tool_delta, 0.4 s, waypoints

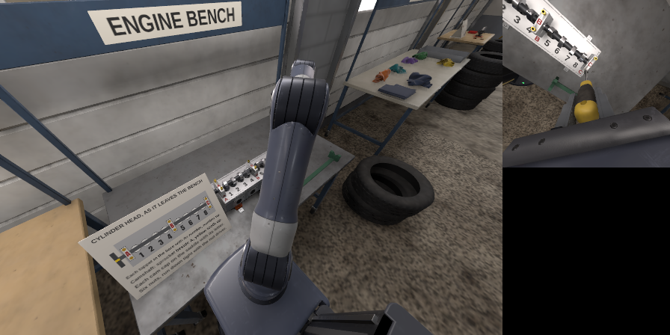R 175 425 653, 1 99 15, -10 -15 98, 32. Base. Head -40 48. Camera 778, 0 74 67, 100 0 0

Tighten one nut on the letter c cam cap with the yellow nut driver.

R500500501499500489490 B500500500 E501500
